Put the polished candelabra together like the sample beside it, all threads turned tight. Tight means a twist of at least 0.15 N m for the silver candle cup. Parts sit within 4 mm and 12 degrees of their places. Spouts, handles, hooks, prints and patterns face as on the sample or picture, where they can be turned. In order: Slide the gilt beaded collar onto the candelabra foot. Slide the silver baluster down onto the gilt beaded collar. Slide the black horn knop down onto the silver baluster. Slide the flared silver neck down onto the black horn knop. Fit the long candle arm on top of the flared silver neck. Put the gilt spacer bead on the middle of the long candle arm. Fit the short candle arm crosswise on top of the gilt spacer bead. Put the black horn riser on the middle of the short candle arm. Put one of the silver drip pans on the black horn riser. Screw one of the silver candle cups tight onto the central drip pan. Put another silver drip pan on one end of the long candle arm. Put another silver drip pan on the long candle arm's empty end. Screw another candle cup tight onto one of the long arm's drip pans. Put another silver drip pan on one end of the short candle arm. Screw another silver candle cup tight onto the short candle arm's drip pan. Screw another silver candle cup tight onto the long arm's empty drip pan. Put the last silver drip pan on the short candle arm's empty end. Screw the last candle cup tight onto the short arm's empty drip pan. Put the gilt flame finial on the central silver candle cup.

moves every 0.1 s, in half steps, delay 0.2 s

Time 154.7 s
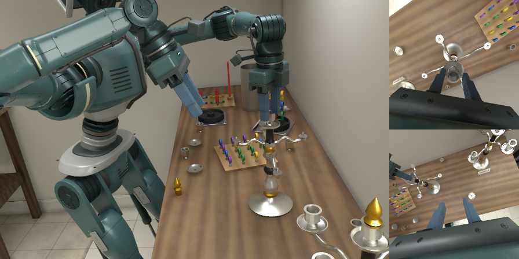C525 R496567416542591495488500401042e409538385 L538594460500600500551499586039e520545533

L500500500500394500500
L500500500500394498500
L500500500500394498500
L500500500500394500500
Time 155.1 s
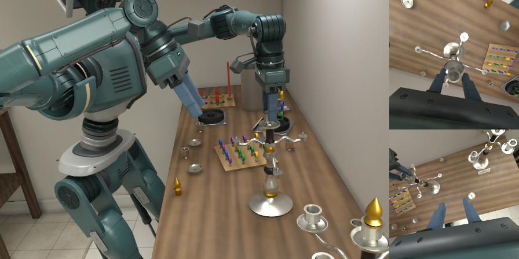C525 R496567416542591495488500401042e409538385 L538594460500600500473500596039e520544533

L500500500500394500500
L500500500500394498500e496486500
L498500500500396498500
L498500500498396500500
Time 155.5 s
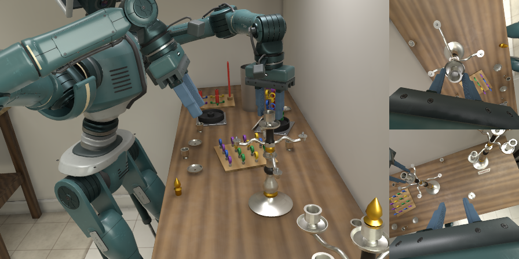C525 R496567416542591495488500401042e409538385 L538594460500600500412500547039e519542533

L500500500498396500500
L502500500500394498500
L500500498500394498500
L498498500500394500500
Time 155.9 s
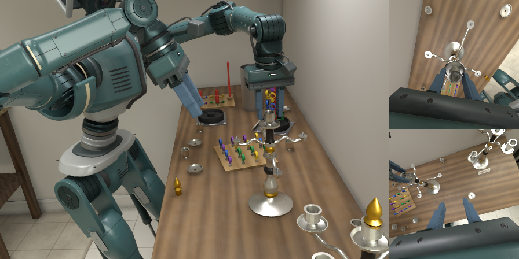C525 R496567416542591495488500401042e409538385 L538594460500600500405500469039e519540533

L500500500500394500500
L500500500500396500500
L500500500500396500500e494484498
L500500500500394498500
